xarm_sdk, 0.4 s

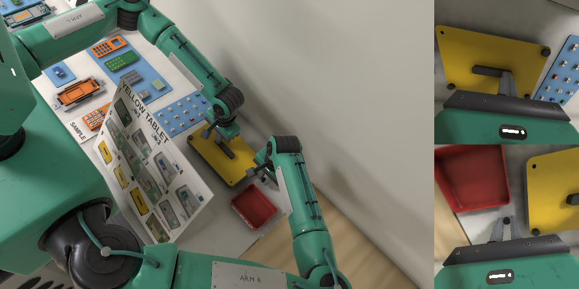R 569 -267 30, -1 0 -100, 0 100 0, 16. L 541 -71 51, 0 0 -100, 0 100 0, 0. Base. Camera 114 -391 948, 40 30 -87, 74 -66 11
right.set_servo_cartesian([568.8, -266.6, 29.6, -180.0, -0.7, 180.0])
right.set_gripper_position(121)
left.set_servo_cartesian([540.9, -71.0, 50.9, -180.0, -0.1, -180.0])
left.set_gripper_position(0)
base.move(0.0, 0.0, 0.0)

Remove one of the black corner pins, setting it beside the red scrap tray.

right.set_servo_cartesian([569.5, -266.4, 22.6, -180.0, -0.7, 180.0])
right.set_gripper_position(0)
left.set_servo_cartesian([541.0, -70.7, 43.0, -180.0, -0.3, -179.9])
left.set_gripper_position(3)
base.move(0.1, 0.0, 0.0)
